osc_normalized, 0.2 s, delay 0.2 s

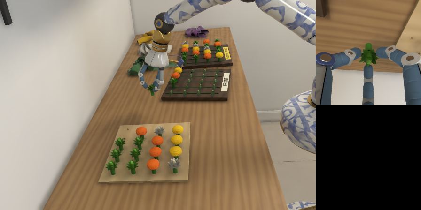R 675 -173 121, 29 3 -96, 38 91 15, 30, tips 0 -22 146, 20 12 146, -20 11 146. Base. Camera 469 1045 663, 14 -88 -45, -99 -10 -11

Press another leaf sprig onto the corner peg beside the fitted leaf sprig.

[-0.115, -0.271, -0.028, 0.003, -0.005, -0.023, 0.80, 0.000, 0.000, 0.000, 0.000, 0.000, 0.000, 0.000, 0.000, 0.000, 0.000, 0.000, 0.000]
